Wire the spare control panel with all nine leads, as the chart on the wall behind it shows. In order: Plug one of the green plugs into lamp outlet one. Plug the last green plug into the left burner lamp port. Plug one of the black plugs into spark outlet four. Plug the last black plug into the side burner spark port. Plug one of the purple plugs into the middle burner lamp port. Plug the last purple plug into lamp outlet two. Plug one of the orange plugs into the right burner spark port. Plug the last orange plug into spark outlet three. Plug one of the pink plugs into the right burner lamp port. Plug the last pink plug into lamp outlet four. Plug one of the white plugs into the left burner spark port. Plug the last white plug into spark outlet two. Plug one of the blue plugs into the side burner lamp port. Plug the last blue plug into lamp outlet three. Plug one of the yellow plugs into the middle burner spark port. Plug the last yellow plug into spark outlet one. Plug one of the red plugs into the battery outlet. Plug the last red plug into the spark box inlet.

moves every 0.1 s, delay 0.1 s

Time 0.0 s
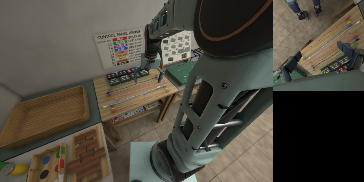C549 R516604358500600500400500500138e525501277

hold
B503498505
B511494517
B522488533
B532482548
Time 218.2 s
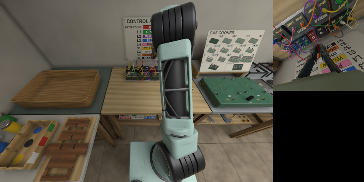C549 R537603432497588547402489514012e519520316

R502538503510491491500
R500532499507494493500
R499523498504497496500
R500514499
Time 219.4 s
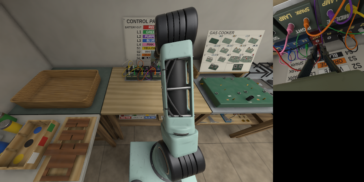C549 R538621433501582558400500502012e521521317

R500508500501499501500
R500506500
R501505500500500500500
R500505500
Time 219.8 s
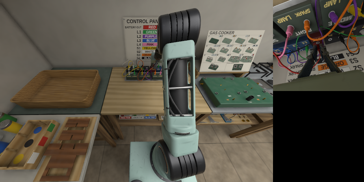C549 R538623434500581558400500501012e523522318

hold
hold
hold
R500508500
R500512500499500500500
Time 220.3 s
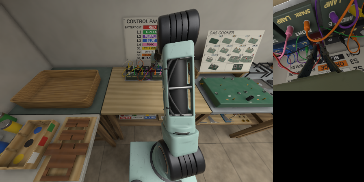C549 R539624434501581558400500501012e523522319

R500515499498500500500
R500516498497500500500
R500516498
R500513499
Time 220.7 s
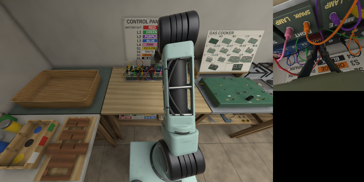C549 R539626434501581558400500501012e523523320

R500505499498500500500
R500499500499500500500
R500498500
hold
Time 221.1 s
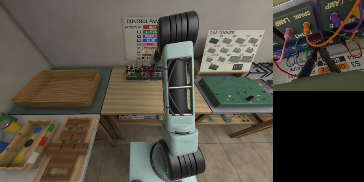C549 R538626433501581558400500501012e523523319

R500499499
R500501499
hold
hold
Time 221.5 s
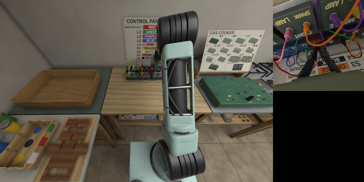C549 R538626434501581558400500501012e523523319

hold
R500501500500500500510
R500501500500500500509
hold
R500500500
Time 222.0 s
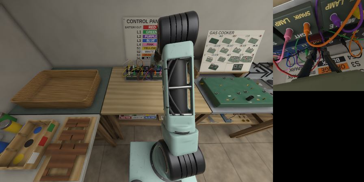C549 R538627434501581558400500501021e523523319

R500499501
R500492505
R500483510
R500470508497500500500
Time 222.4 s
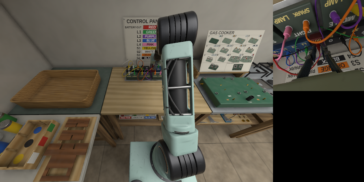C549 R539623436501581558400500501021e522523320

R500461503493499499500
R500456498489498498500
R503459494485497497500
R510467484482497497500
